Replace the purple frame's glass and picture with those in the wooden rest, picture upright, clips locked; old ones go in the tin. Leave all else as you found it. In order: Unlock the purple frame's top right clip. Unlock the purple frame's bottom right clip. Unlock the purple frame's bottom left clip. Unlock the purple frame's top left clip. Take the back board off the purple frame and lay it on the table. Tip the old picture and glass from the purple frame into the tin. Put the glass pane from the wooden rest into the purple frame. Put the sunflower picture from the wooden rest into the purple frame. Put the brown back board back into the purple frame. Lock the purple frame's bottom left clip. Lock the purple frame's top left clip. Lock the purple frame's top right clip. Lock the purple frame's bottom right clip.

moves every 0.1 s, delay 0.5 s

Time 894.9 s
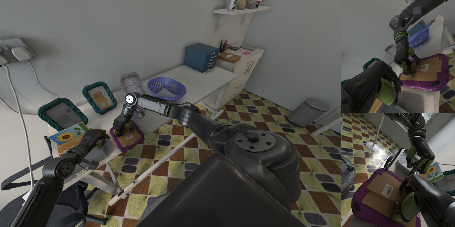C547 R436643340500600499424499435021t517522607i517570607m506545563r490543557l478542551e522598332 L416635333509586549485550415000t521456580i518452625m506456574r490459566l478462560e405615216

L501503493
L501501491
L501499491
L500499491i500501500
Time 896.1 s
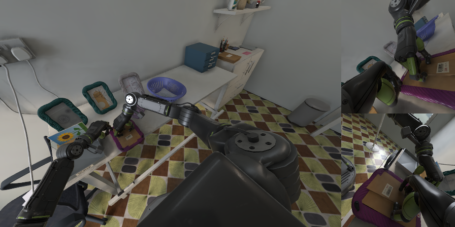C547 R436643340500600499424499435021t517522607i517570607m506545563r490543557l478542551e522598332 L414638344509586550485550415000t521456580i518452625m506456574r490459566l478462560e406613224

L499493482
L500497491
hold
L500499500
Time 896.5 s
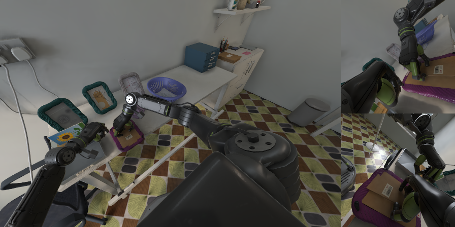C547 R436643340500600499424499435021t517522607i517570607m506545563r490543557l478542551e522598332 L413632334508586550485550415000t521456580i517452625m506456574r490459566l478462560e402614213

hold
hold
R501498499
R501494499
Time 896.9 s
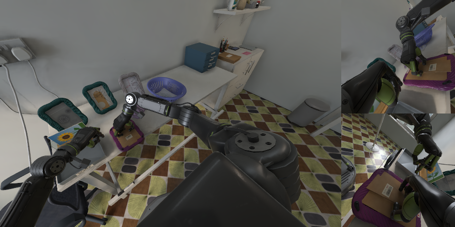C547 R436643340500600499424499435021t517522607i517570607m506545563r490543557l478542551e522598332 L412630328508586550485551415000t521456580i517453624m506456574r490459566l478462560e401613209

R501490499
R502486498
R503482496
R504478495
R505475494
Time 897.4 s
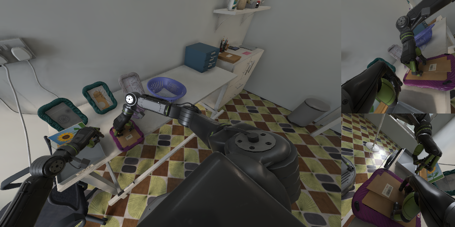C547 R436643340500600499424500435021t517522607i517570608m506545563r490543557l478542551e522598332 L412630328509586550485550415000t521456580i517453624m506456574r490459566l478462560e401613209

R507472492
R509471489
R510471487e509490507
R509470490
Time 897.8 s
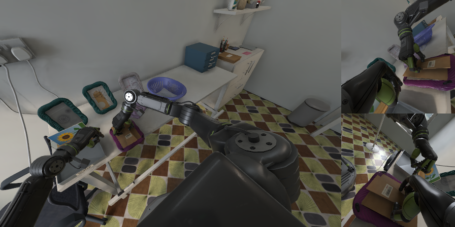C547 R437637339500600499424500435021t517522607i517570608m506545563r490543557l478542551e524596334 L412630328509586550485550415000t521456580i517453624m506456574r490459566l478462560e401613209

R507470495500502500500
R508476503500509499500
R511483511500518499500
R515491518500525500500
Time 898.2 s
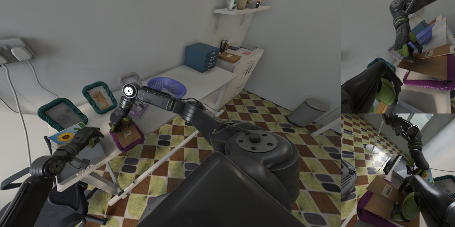C547 R440625335500600500424500435021t517522607i517570608m506545563r490543557l478542551e528593336 L412630328509586550485550415000t521456580i517453624m506456574r490459566l478462560e401613209

R519497522500530500500
R520500524500533500500
R519500523500532500500
R519499523501533500500
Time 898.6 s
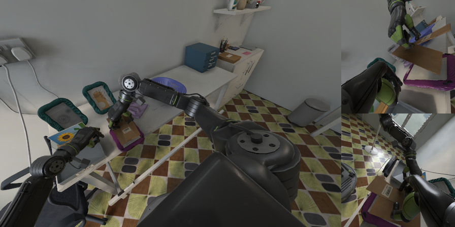C547 R444615335501600500418500443021t517522607i517570608m506545563r490543557l478542551e533589339 L412631328509586550485550415000t521456580i517453624m506456574r490459566l478462560e401613209

R519499523501533500500
R518499523500532499500
R518499523500532499500
R518499522501532500500
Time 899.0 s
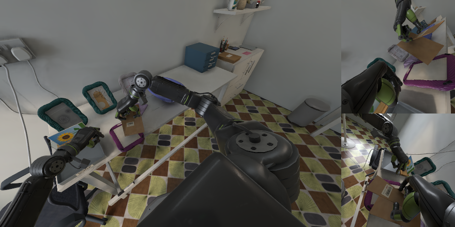C547 R451614344500600499401500485021t517522607i517570608m506545563r490543557l478542551e546590339 L412630328509586550485550415000t521456580i517453624m506456574r490459566l478462560e401613209

R519500521501531500500
R516504518500527499500
R512508514500522499500
R508516508500514500500
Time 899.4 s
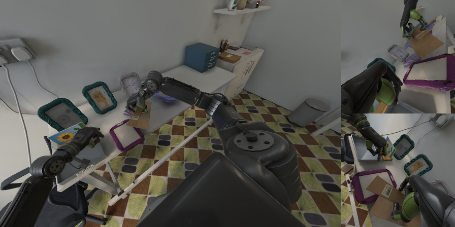C547 R459614355500600499406500533021t517522607i517570608m506545563r490543557l478542551e554589338 L412630328509586550485550415000t521456580i517453624m506456574r490459566l478462560e401613209

R505522504501507500500
R505524504
R507526505
R510527507
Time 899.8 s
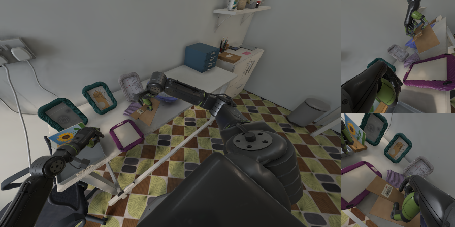C547 R466615364500600499428500570021t517522607i517570608m506545563r490543557l478542551e557590337 L412630328509586550485550415000t521456580i517453624m506456574r490459566l478462560e400613209

R512527508
R511526507
R509525506
R506523504
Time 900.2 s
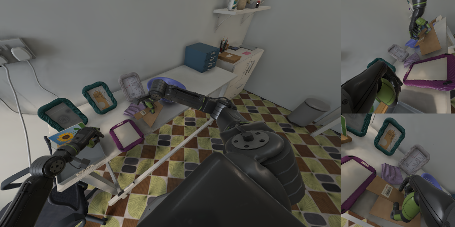C547 R469625367500600500435500576021t517522607i517570608m506545563r490543557l478542551e560594334 L412630328509586550485550415000t521456580i517453624m506456574r490459566l478462560e401613209

R505521502
R503517501
R502512500
R500505499
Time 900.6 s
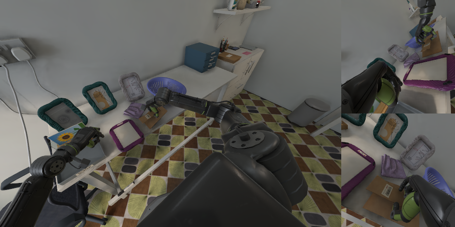C547 R473637370500600500435500576021t517522607i517570608m506545563r490543557l478542551e564596331 L412630328509586550485550415000t521456580i517453624m506456574r490459566l478462560e400613209

R500501499
hold
hold
R500498499t499504498i500494498r500500499 L496496494501501500500
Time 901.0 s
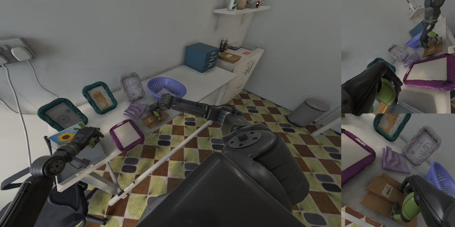C547 R475646372500600500435500576021t517522607i517570608m506545563r490543557l478542551e565599329 L412630328509586550485550415000t521456580i517453624m506456574r490459566l478462560e400613209

R500496499t500501500i500498500 L491494488502503499500e493495488
R500495499t500499500i500501500r500500501 L486492483504504499500
R500494499t500496500i500503500r500500501 L483491480504504499500
R500487499t499494500i500506500 L482490479504504499500
